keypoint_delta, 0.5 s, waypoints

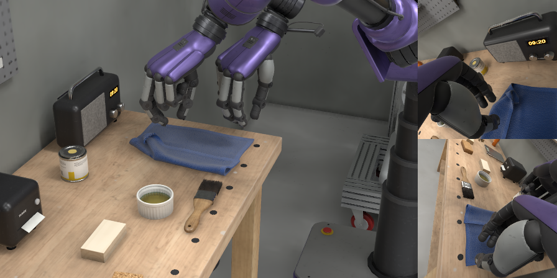R 111 845 1712, 0 100 0, -79 0 -61, 29, tips 26 54 218, 42 110 219, 11 110 220, -17 71 115, -38 68 104. L -99 819 1663, 0 100 -1, 91 0 41, 31, tips 26 -54 217, 41 -111 219, 11 -111 219, -17 -70 115, -37 -69 104. Camera 940, 0 48 88, 100 0 0

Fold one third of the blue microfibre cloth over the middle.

R500500500503501502496501497t500500500i500500500m500500500l500500500 L467523507498500483499500517t500501500i500500500m500500500r500500500l500499499
